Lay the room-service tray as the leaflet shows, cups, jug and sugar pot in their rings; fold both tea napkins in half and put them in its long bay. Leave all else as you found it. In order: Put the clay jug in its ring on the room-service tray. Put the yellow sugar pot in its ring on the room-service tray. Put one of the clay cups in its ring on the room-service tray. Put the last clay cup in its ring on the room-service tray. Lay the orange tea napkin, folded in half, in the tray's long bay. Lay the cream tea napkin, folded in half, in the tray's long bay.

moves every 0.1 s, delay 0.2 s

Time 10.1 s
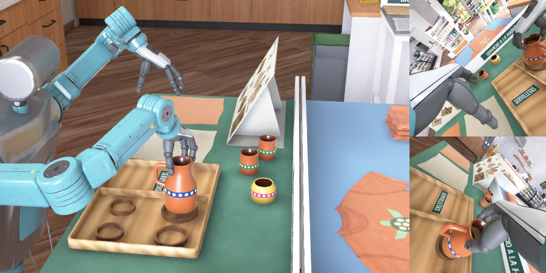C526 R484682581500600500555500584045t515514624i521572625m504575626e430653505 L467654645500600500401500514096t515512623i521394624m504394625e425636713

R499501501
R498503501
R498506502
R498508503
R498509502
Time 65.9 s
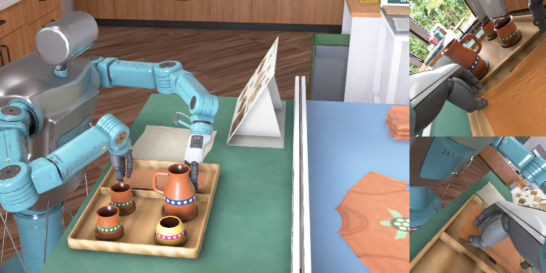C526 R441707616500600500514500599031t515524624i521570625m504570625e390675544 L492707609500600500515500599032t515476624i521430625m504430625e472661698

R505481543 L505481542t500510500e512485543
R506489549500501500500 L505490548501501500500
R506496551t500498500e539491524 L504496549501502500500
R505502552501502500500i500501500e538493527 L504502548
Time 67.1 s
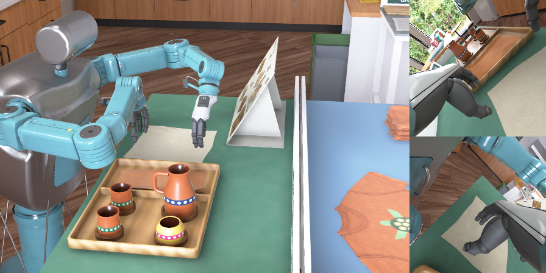C526 R447702677500600499520501598060t515509624i521584625m504584625e433665583 L497702666500600500521500598060t515491624i521416625m504416625e474660753

R504503541 L503504538501502500500e489505526
R502502529501501499500 L502502527e491503519
R501502517 L502502517
R501501508 L501501508
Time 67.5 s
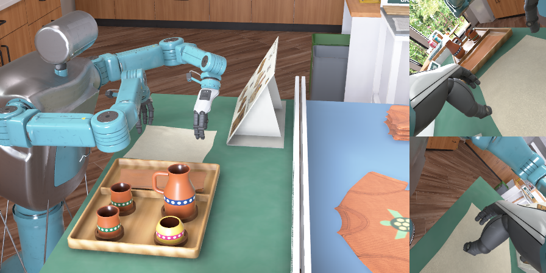C526 R448703695500600499522501598060t515509624i521584625m504585625e439664599 L498703683500600500523500597060t515491624i521416625m504416625e470662765

R501500503
L500500500
R500500500
hold
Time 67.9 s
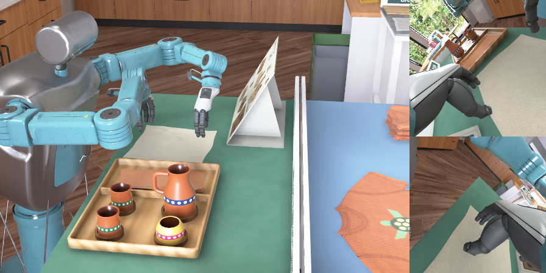C526 R449703696500600500522500598060t515509624i521584625m504585625e439664601 L498703685500600500523500597060t515491624i521416625m504416625e469662767

L500500500
R500501500 L500501500
R500505499 L500504500
R500510499 L500510499
R499518499 L499518498
R499525499 L499525498
R500524499 L500524499
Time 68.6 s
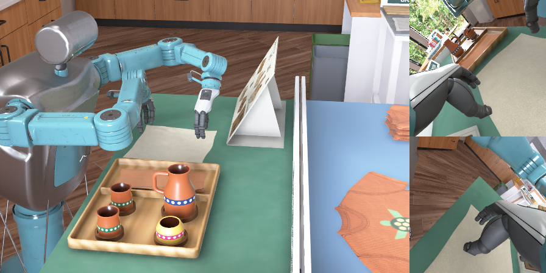C526 R449706696500600500522500598060t515509624i521584625m504585625e439667600 L498706684500600500523500597060t515491624i521416625m504416625e469664767

R500519499 L500518499
R500513499e500504499 L500512499
R500509500 L499509500
hold
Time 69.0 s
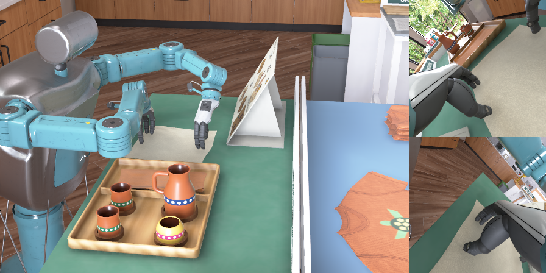C526 R448716695500600500522500598060t515509624i521584625m504585625e439671600 L498716684500600501523499597060t515491624i521416625m504416625e469667767

hold
Rt500503500i500497500m500497500 L501502500t500496500i500503500m500503500
Rt500506500i500495500m500495500 Lt500494500i500505500m500505500
R499502500 Li500505500
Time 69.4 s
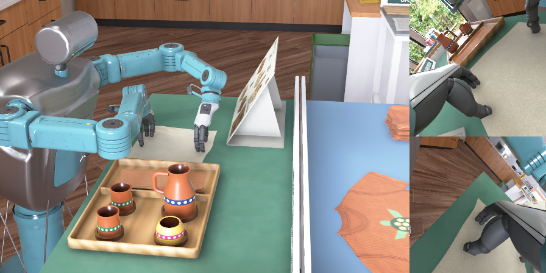C526 R448717696501600500522500598058t515510624i521583625m504584625e439671600 L498717684500600500523500597058t515489624i521417625m504417625e469668767

Rt500505500i500495500m500495500 Lt500495500i500505500m500505500
Rt500505500i500495500m500495500 Li500505500m500505500
Ri500495500m500495500 Lt500496500
R500502499t501505500i500495500m500495500 Lt500496500i500505500m500504500
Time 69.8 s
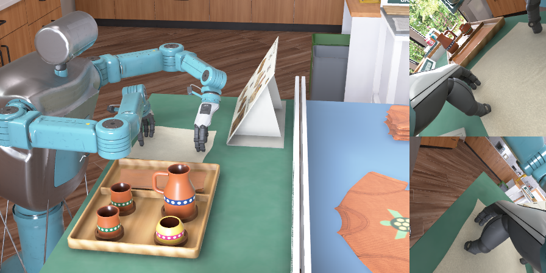C526 R448717696501600500522500597051t514513624i521578626m504579625e439671600 L498717684500600500523500597050t515485625i521419625m504422625e469668767

Ri500495500m500495500 Lt500496500m500504500
Rt501505500i500494500m500495500 Lt500496500i500505500m500504500
Rt500505500m500495500 Lt500495500m500504501
Rt500505500i500493499m500495500 L501502501i500505500m500504501
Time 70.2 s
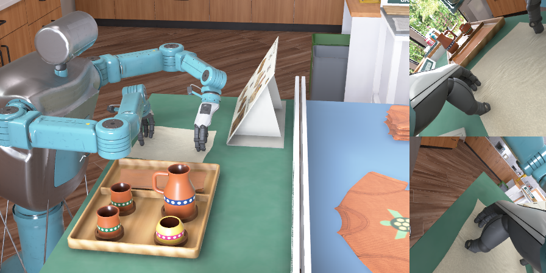C526 R448717696501600500522500598044t515516624i521577626m504573625e439671600 L498717684500600500523500597044t515483625i521421625m504427625e469668767

Rt500505500i500493499m500495500 Lt500495500i500505500m500505500
Rt500505500i500494500m500495500 Lt500495500i500505500m500506500
Rt501505500i500496500m500495500 Lt500495500i500505500m500501500
Rt500506500i500495500m500495500 Lt500495500i500505500
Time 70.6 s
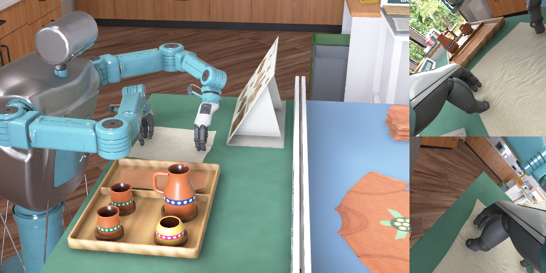C526 R448717695500600500522500597035t515518625i521570625m504567625e439671600 L498716683500600500523500597036t515478625i521426625m504429626e469668767

Rt500506500i500494500m500495500 Lt500494500i500505500
Rt500502500i500494500m500495500 Lt500494500i500505500
Ri500494500m500495500 Lt500493499i500505500
Ri500493499m500495500 Lt500492499i500505500
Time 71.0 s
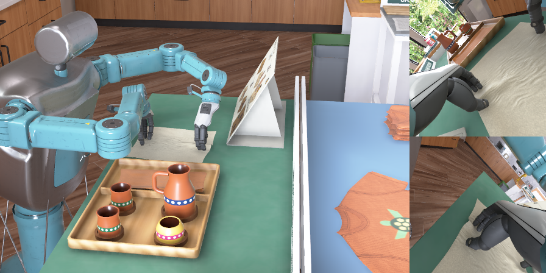C526 R448717696500600500522500598028t515520625i521566626m504560625e439671600 L498716684500600500523500597029t515474625i521434625m504428626e469668767

Ri500492499m500495500 Lt500492499i500505500
Ri500498499m500495500 Li500506500
Rm500495500 Lt500496500i500507500
Rm500494500 Lt500497500i500503499
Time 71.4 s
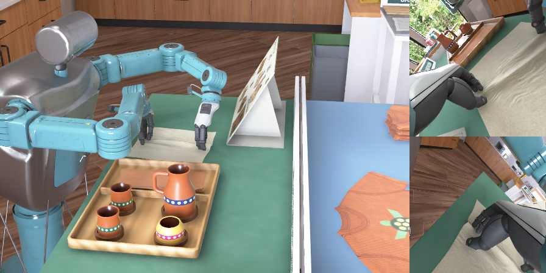C526 R448717696501600500522500598023t514520625i521561626m504555626e439671600 L498716683500600500523500597018t515466624i521437626m504429626e469668767

Rm500494499 Lt500496500
Rt501509498i500497499m501497498 Lt500496500
Rt502517497i499492498m501496497 Lt500496500
Rt502523494i499488496m501496497 Lt500496500
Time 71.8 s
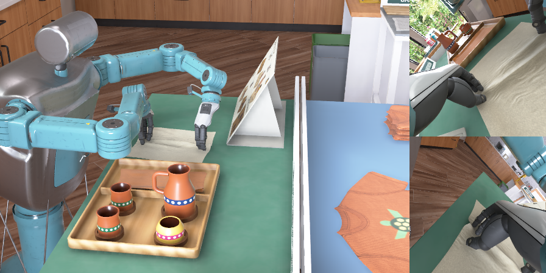C526 R448717696501600500522500598020t514521625i521562625m504550625e439671600 L498716684500600500523500597013t515462624i521439625m504428626e469668767

Rt502521495i499490497m500496498 Lt500496500
Ri500493498m500496499 Lt500494500
Rt501509497i500494498m500496499
Rt501510497i500493498m500495499 Lt499495499
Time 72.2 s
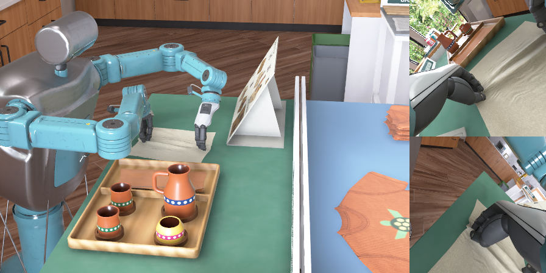C526 R448717695500600500522500598000t516538622i521553623m504547623e439671600 L498716684500600500523500597009t516458625i521440625m504428626e469668767

Rt501511496i499492497m500494498 Lt500497498i500502499m500503499
Rt501512496 Lt501490496i500507498m500505499
R500500500i499491497m501494498 Lt502484493i500511496m500507498
Rt501513496 L500501501t502483492i499511496m500507498
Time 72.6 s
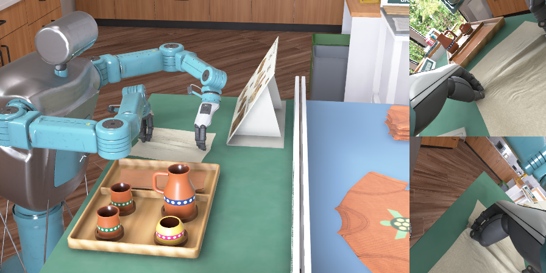C526 R448717695500600500522500598000t516538622i520553623m503545624e439671600 L498717684500600500523500597004t516454624i521441625m504429625e469668767

Ri500490497
Rt501514495
Ri500490496 L501501500
Rt501515495i499489496 Li500512496
hold
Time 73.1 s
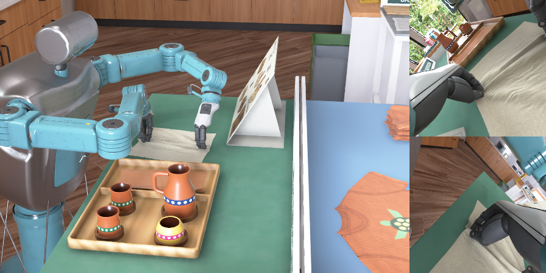C526 R448717695500600500522500598000t517538623i521551625m504544624e439671600 L498717684500600500523500597000t515451622i521440625m504436623e469668767

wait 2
Rt501516494i499489495
R500501500 L500500500
R500497500 L500496500e499495501
R500490500 L500490500e500492499
R499479500 L500479500
R499469500i498489495m500499499 L500469500
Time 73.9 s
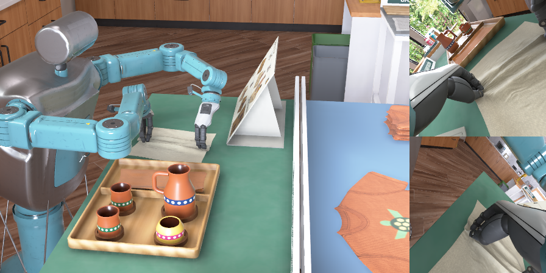C526 R448716695500600499522501598000t516539623i522551625m504542623e439670600 L498715684500600500523500597000t514450622i522440625m504436623e469666767

R500460501 L501460500
R500455501 L501455499
R499454500e497466503 L501454499e500480493
R499454500e494461502 L500455499e500479493
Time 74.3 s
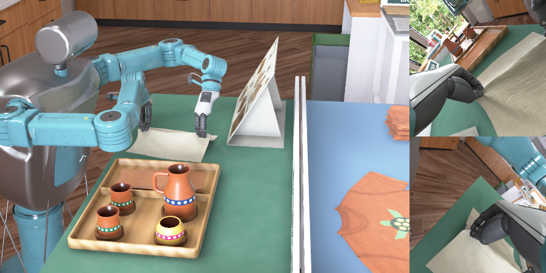C526 R448702696500600500522500598000t516540623i521551625m504541622e439662601 L498701684500600500523500597000t514450622i522441625m504436623e469661765

R500458501e493464502 L500458500e500482493
R499465501e492468502 L501465500e500485493
R500475500e493477501 L501475500
R500483500 L500484500
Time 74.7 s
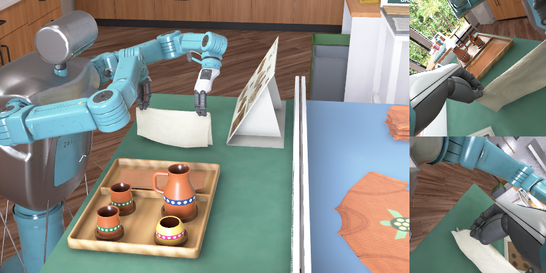C526 R448683696500600499522500598000t516540623i521551625m504541622e436646602 L498683684500600500523500597000t514450622i522441625m504436623e470653763

R500493500 L500493500
hold
hold
hold
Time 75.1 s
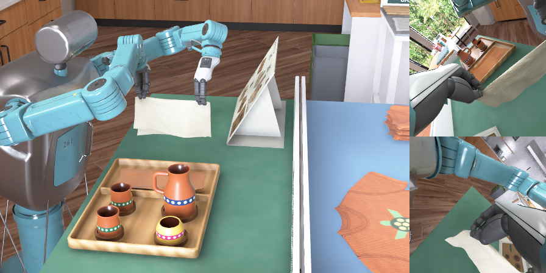C526 R448677696500600500522500598000t516540623i521551625m504541622e435643602 L499677684500600500523500597000t514450622i522441625m504436623e469651762

hold
R500500500
hold
hold
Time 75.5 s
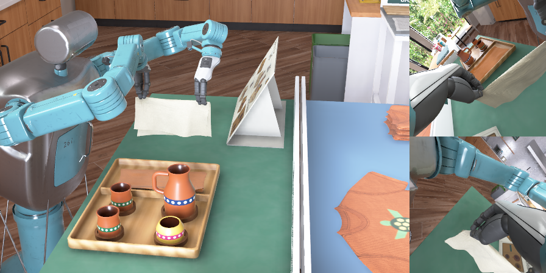C526 R448677696500600500522500598000t516540623i521551625m504541622e435643602 L499677684500600500523500597000t514450622i522441625m504436623e469651762

hold
hold
hold
hold
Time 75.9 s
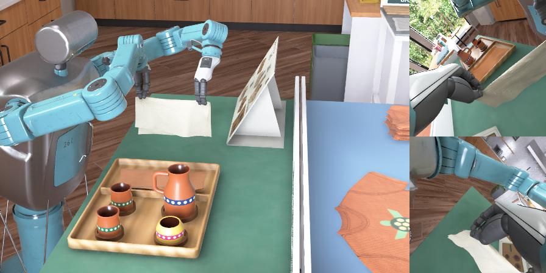C526 R448677696500600500522500598000t516540623i521551625m504541622e435643602 L499677684500600500523500597000t514450622i522441625m504436623e469651762

hold
hold
hold
hold
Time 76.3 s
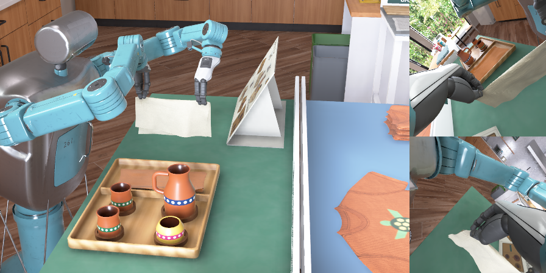C526 R448677696500600500522500598000t516540623i521551625m504541622e435643602 L499677684500600500523500597000t514450622i522441625m504436623e469651762

R500500496 L500500496
R499501490 L500501491
R499502480500499500500 L499502483500499500500
R499502472 L499503476
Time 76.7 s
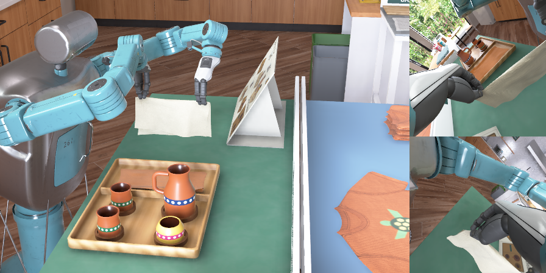C526 R447677695500600499522500598000t516540623i521551625m504541622e435644600 L499677683500600500523500597000t514450622i522441625m504436623e470651760

R498502465500498501500 L499503469500498500500
R498503461500498501500 L499503465500498500500
R498504459500498500500e487510463 L499503463499498500500e507495474
R498504458500498500500e485510464 L498504463499497500500e505494474
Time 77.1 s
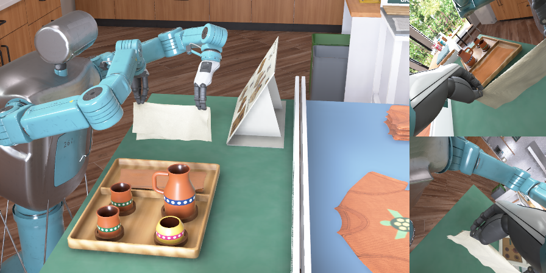C526 R447678682500600500520500598000t516540623i521551625m504541622e432648587 L498678672500600501521499598000t514450622i522441625m504436623e473650752

R498503458500497500500e484513466 L498504463
R498503459e482513467 L499504464500498500500
R498505459499498501500e481512470 L499505464500498500500
R497506461499498501500 L498506466500497499500
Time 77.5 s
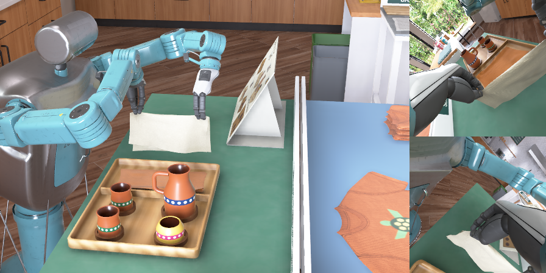C526 R446680664501600500517499599000t516540623i521551625m504541622e425653572 L498680656500600500518500598000t514450622i522441625m504436623e475648739

R497512467499498500500 L498512471
R499519475 L499519477499499500500
R499524481 L499524482
R498525484 L499525485
